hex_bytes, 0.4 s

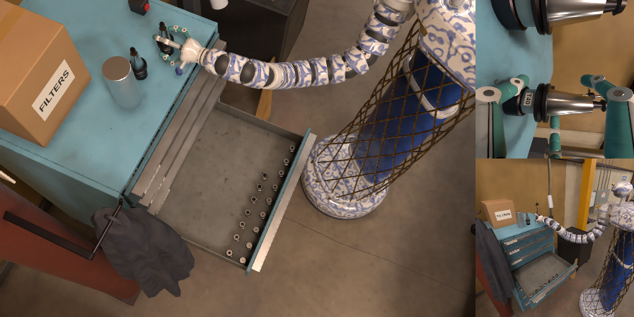R -230 1317 956, -88 10 46, 16 -86 48, 92, tips 0 -54 147, 47 27 147, -47 27 147. Camera 2008, 2 93 36, 100 -2 0

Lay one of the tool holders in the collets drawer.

7F88047F880080080074C80082C8007E07F58008207F5800
